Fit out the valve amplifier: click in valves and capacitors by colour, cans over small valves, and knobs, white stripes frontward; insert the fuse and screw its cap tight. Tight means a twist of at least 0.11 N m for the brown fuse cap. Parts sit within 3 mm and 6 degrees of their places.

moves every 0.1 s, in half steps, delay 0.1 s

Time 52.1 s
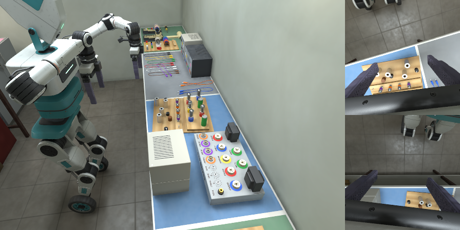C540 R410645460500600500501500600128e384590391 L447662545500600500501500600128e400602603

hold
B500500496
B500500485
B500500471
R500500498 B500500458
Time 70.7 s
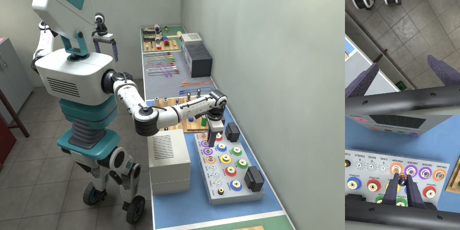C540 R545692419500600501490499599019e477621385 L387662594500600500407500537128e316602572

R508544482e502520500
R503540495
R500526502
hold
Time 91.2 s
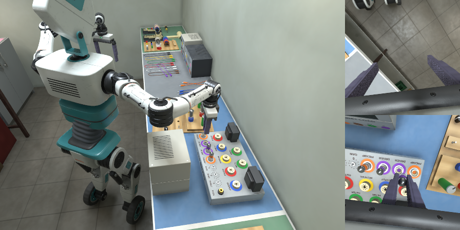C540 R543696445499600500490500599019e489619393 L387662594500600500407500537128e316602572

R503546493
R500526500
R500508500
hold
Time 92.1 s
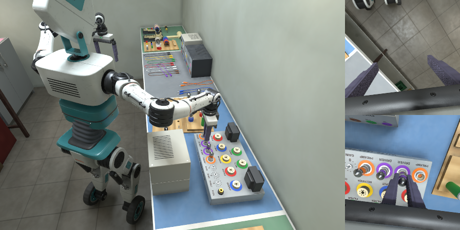C540 R543704443500600500490500599019e490619393 L387662594500600500407500537128e316602572

R500514500
R500512500e500512498
R500508500e497508497
hold
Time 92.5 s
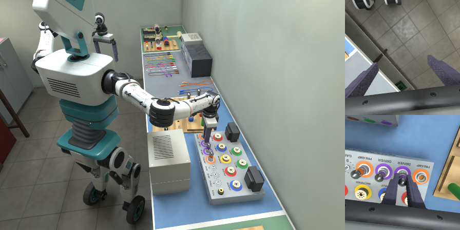C540 R543707443500600500490500599019e490620393 L387662594500600500407500537128e316602572

hold
hold
R500508500
R500514500
R500520500
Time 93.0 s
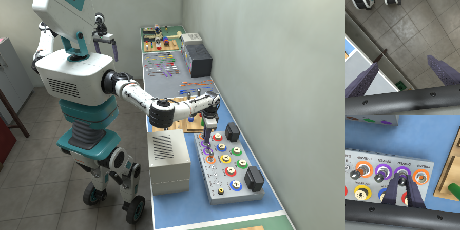C540 R543708443500600500490500599019e490620393 L387662594500600500407500537128e316602572

R500524500
hold
hold
hold
R500506500
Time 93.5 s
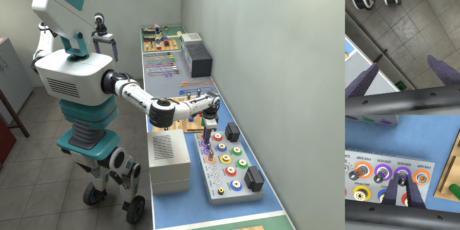C540 R543709443500600500490500599019e491620394 L387662594500600500407500537128e316602572

R500498500
R500496500
hold
hold
hold
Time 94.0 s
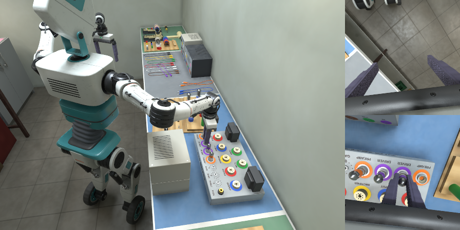C540 R543709443500600500490500599019e490620394 L387662594500600500407500537128e316603572

R500496500500500500510
R500496500500500500509
hold
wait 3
R500490500
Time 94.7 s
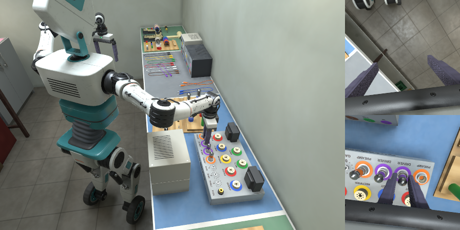C540 R543708443500600500490500599028e490620393 L387662594500600500407500537128e316602572

R500468500
R499448502
R497436503
R493438514
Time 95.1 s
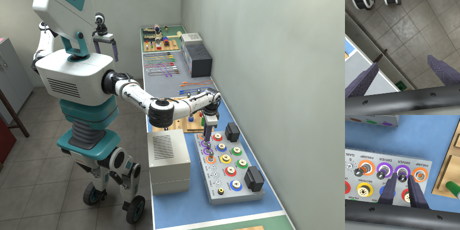C540 R543702443500600500490500599028e489619393 L387662594500600500407500537128e316602572

R485452534e505500503
R477470559500500500503e520506514
R468484582500502500500e533504525
R460494594e541504534
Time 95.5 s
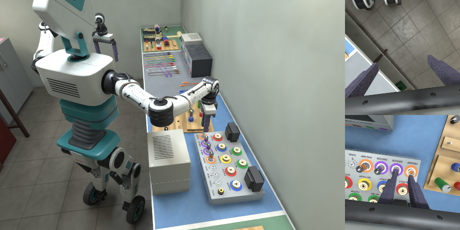C540 R540691450500600500490500599028e491618394 L387662594500600500407500537128e316602572

R458502600500504502500e549510544
R458508602e553516549
R458508602502502500500
R458508600502502500504
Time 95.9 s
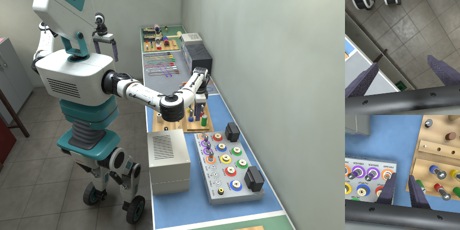C540 R532691469500600500492500600031e501620403 L387662594500600500407500537128e316602572

R458508600500504500500
R458506602
R460508602502502501500
R460508600502504501500
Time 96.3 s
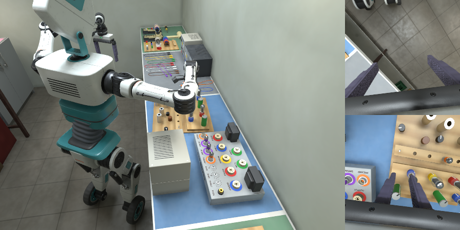C540 R522692494500600499494501600035e513624420 L387662594500600501407500537128e316602572

R458508600
R459514598500502500500
R461522595502502500500
R467534580502502500500
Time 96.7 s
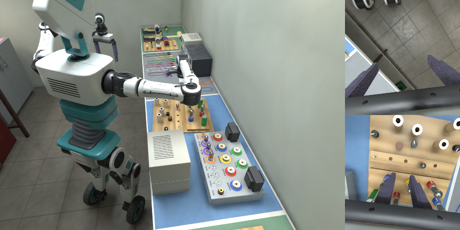C540 R513695516500600499496501600035e520630441 L387662594500600501407500537128e316602572

R477548559
R486554536
R493550516
R499536502
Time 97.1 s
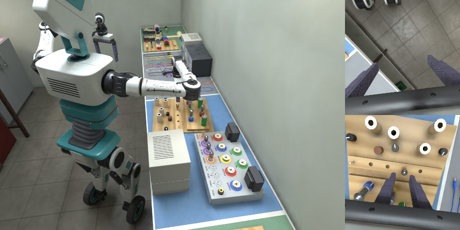C540 R507703529500600500497500600035e521636455 L387662594500600501407500537128e316602572

R500516500
hold
hold
R500512500
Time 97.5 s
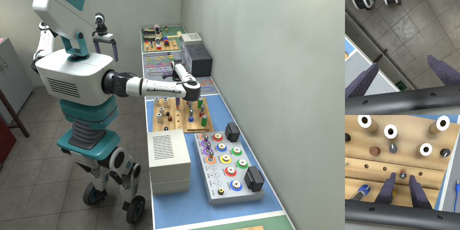C540 R507709530500600500497500600035e521637456 L387662594500600500407500537128e316602572

R500528502e500500502
R500540502
R500542502
R500540500
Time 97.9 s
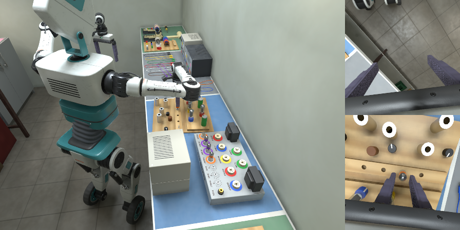C540 R507714530500600500497500600035e521638456 L387662594500600500407500537128e316603572

R500530502
R498516500
hold
hold
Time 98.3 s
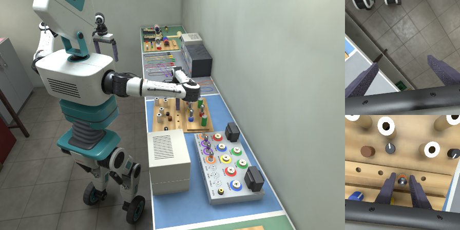C540 R507721530500600500497500600035e520640457 L387662594500600500407500537128e316603572

R500500500500500500465
hold
hold
hold
hold
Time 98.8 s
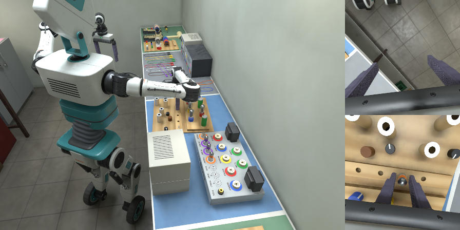C540 R507721530500600500497500600023e520640457 L387662594500600500407500537128e316603572

hold
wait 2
R502478500
R501454498
R504436491
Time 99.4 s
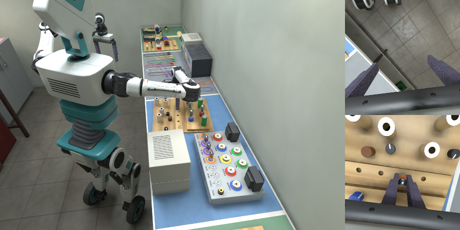C540 R507719530500600500497500600019e520639457 L387662594500600500407500537128e316603572

R510430479
R517432465
R525440449
R532448433498498500500
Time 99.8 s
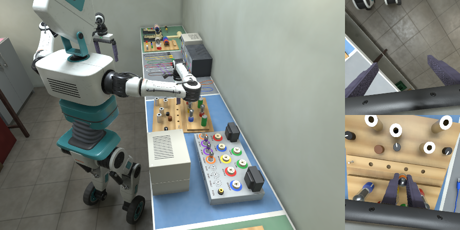C540 R508706527500600501497499600019e521635451 L387662594500600500407500537128e316603572

R537454421498496500500
R541462412
R545470403500496500500
R546480399
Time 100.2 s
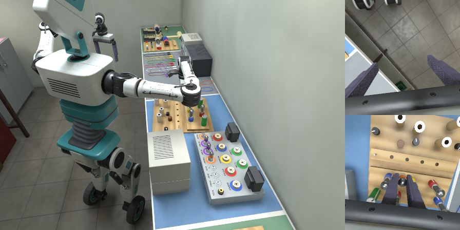C540 R517694509500600500495500600019e518629434 L387662594500600500407500537128e316603572

R546484399498496500500
R547486401e457482422
R548488400498498500500
R548492398500496500500
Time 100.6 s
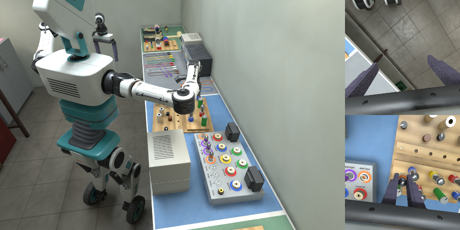C540 R527690487500600500493500600019e509623414 L387662594500600500407500537128e316602572

R546498399
R542508408498496499500
R537522421
R529540442
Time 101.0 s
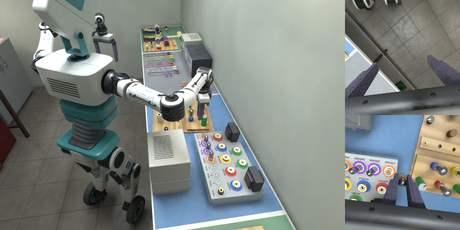C540 R537690466500600501490499599019e499619401 L387662594500600500407500537128e316602572

R519552461
R510554481e497506497
R503546495e502512500
R500526500e502506501
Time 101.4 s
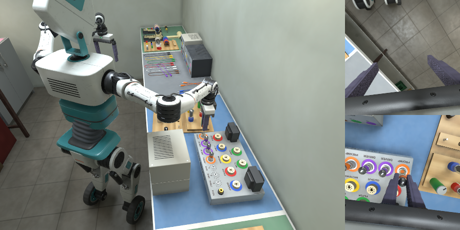C540 R542700456500600500489500599019e496619398 L387662594500600500407500537128e316603572

hold
hold
hold
R500504502
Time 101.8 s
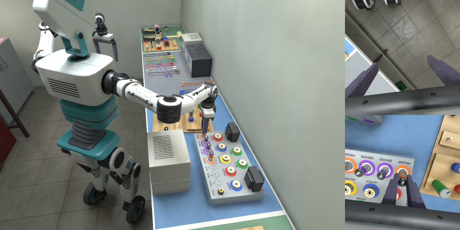C540 R542704456500600500489500599019e496620399 L387662594500600500407500537128e316603572

R500508502500498500500
R500510502
R500512500
R500514500
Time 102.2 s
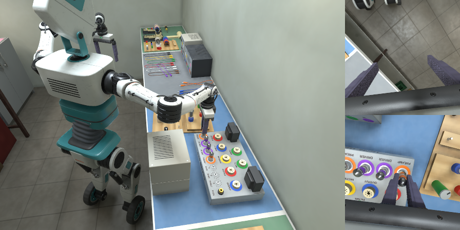C540 R542705457500600500489500599019e497620399 L387662594500600500407500537128e316603572

R500514500
R500508500
R500504502502500500500
hold
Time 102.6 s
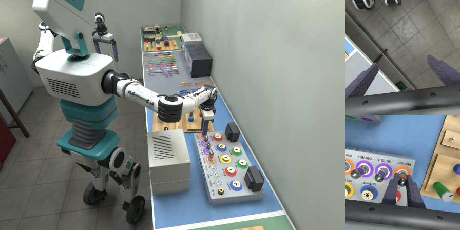C540 R542707456500600499489501599019e497620400 L387662594500600500407500537128e316603572

hold
R500508502
R500514502
R500518502
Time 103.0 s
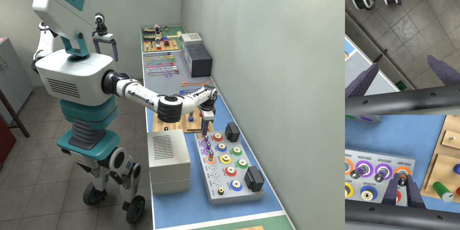C540 R542708456500600500489500599019e497620399 L387662594500600500407500537128e316603572

R500522502
hold
hold
R500506502
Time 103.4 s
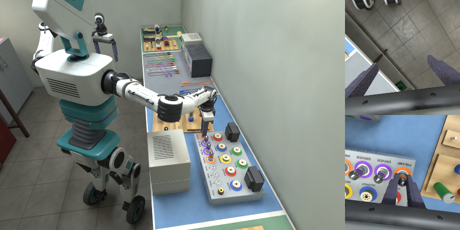C540 R542709456500600500489500599019e498620400 L387662594500600500407500537128e316603572

R500498502
R500496502
hold
hold
hold
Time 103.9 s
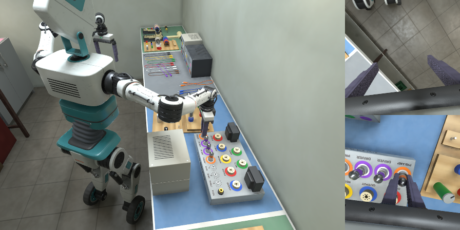C540 R542709456500600500489500599019e497620400 L387662594500600500407500537128e316603572

R500496502500500500510
R500496502500500500509
hold
hold
hold
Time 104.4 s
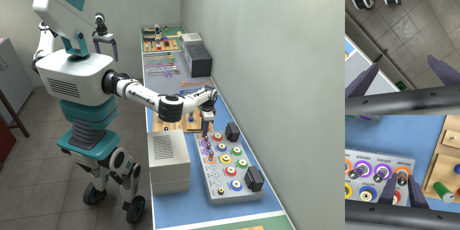C540 R542708457500600500489500599029e498620400 L387661594500600500407500537128e316602572

hold
R500490498
R500468498
R499446502
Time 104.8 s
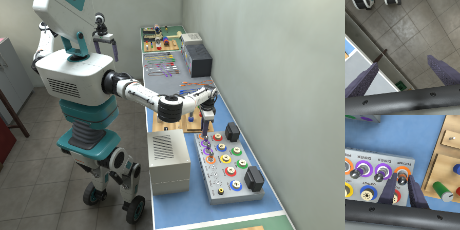C540 R542707457500600500489500599028e497620400 L387662594500600500407500537128e316603572

R497432505
R495432515e500500500
R489442533500502500500e510506508
R483456557500504500510e526508525
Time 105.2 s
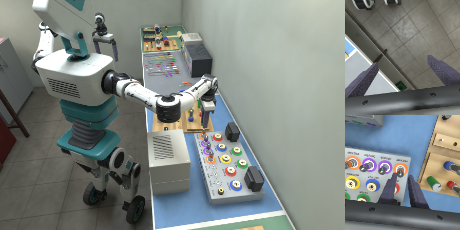C540 R541692459500600500489500599028e496619398 L387662594500600500407500537128e316603572

R475470578500506500500e538508538
R471482593500506502519e547514551
R468492602500506502500
R469502604500506500500
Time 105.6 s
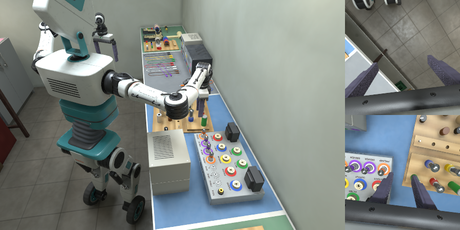C540 R535686477500600500493500600047e504621406 L387662594500600500407500537128e316603572

R468510600500506500500
R473522585
R480536564502502500500
R488544538502502500500
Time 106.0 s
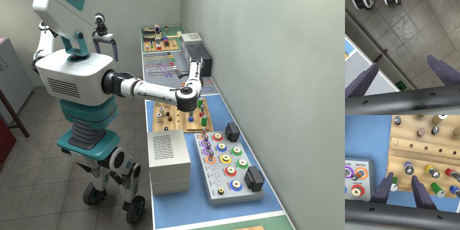C540 R529690497500600500497500600047e514625422 L387662594500600501407500537128e316602572

R496546517
R499534504
R500516500
hold
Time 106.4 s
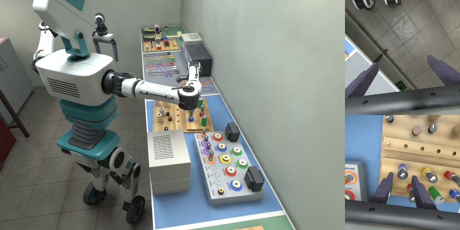C540 R528698500500600500498500600047e516626426 L387662594500600500407500537128e316602572

hold
R500504500500508500500
R500510500500516500500
R498514500500520500500
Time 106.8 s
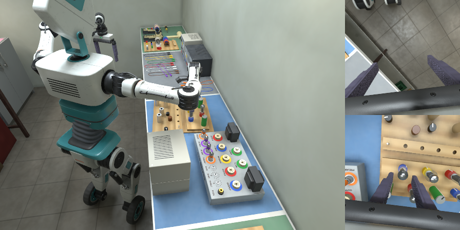C540 R528698500500600500500500600047e516626426 L387662594500600500407500537128e316602572

R498514500500522500500
R500516502500524500500
R502516501500526500500
R500516500500526500500
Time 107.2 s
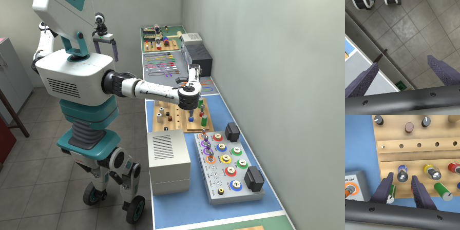C540 R528702500500600500516500599047e516627427 L387662594500600500407500537128e316602572

R500516500500526500500
R500516500500526500500
R500516500500526500500
R500516500500524500500
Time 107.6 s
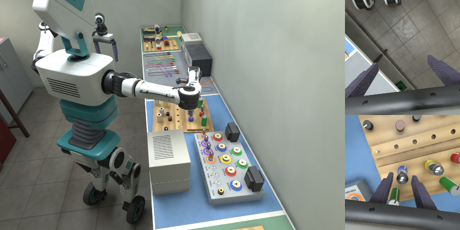C540 R528706500500600500538500592047e516627427 L387662594500600500407500537128e316602572

R500514500500524500500
R500514500500526500500
R500516500500526500500
R500516500502524500500
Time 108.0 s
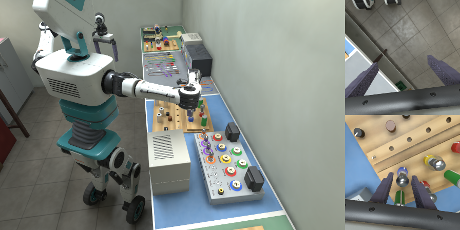C540 R528709500500600500555500583047e516627428 L387662594500600500407500537128e316602572

R500518500502524500500
R500530500500520500500
R500544500500512500500
R500546500500506500500
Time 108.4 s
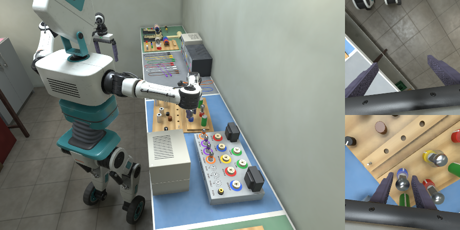C540 R528715500500600500568500574047e516628428 L387662594500600500407500537128e316602572

R500540500
R500524500
hold
R500500500
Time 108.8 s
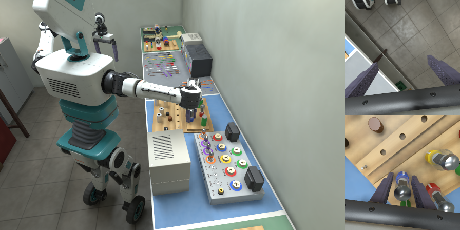C540 R528722500500600500569500572047e517629430 L387662594500600500407500537128e316602572

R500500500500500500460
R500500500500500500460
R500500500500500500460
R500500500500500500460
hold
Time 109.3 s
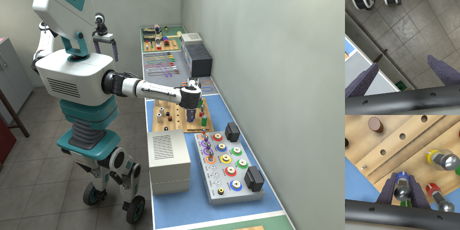C540 R528722500500600500569500572031e517629430 L387662594500600500407500537128e316602572

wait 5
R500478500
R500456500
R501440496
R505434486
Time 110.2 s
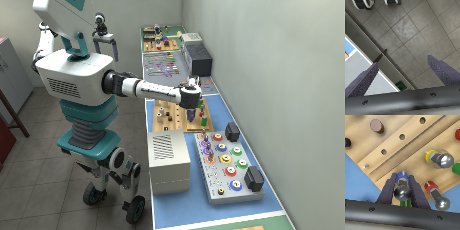C540 R528717500500600500569500572031e517629429 L387662594500600500407500537128e316602572

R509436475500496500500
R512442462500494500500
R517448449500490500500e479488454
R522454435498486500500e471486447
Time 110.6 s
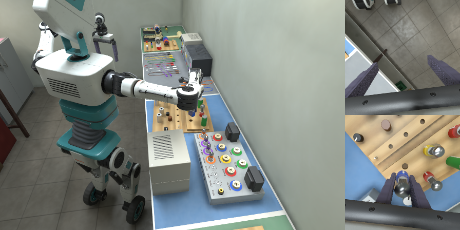C540 R529704495501600501567499574032e514624422 L387662594500600500407500537128e316602572

R525460424499484502500e466484444
R529466413498482500500e460478442
R533474406500480500500e453478439
R534480402500480500500e452482445
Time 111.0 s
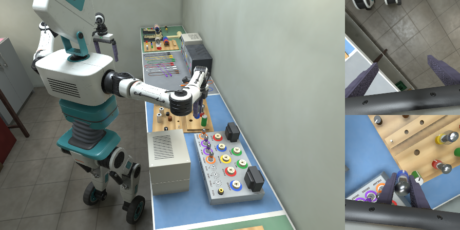C540 R534695482500600500559500580031e506621410 L387662594500600500407500537128e316602572

R534486402498480500500
R534490402498478499500
R534494400500478498500
R534494400500478500500
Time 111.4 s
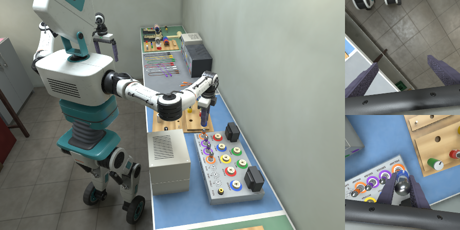C540 R543691458500600500544500590031e496617399 L387662594500600500407500537128e316603572

R534494400498478500500e470498476
R534494400498478499500e475506479
R534494400498478499500
R536494399500478500500
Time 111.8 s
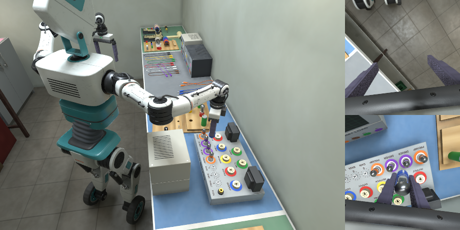C540 R550690436500600501529499596031e488617393 L387662594500600500407500537128e316602572

R534496400500478500500
R534496400498478499500
R534494400498478499500
R534494402498478499500
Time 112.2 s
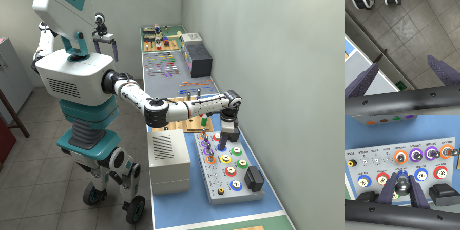C540 R558689414500600501513499599031e486617391 L387662594500600500407500537128e316602572

R534500402498478499500
R535508403498478499500
R531518413498482499500
R526530428498484499500
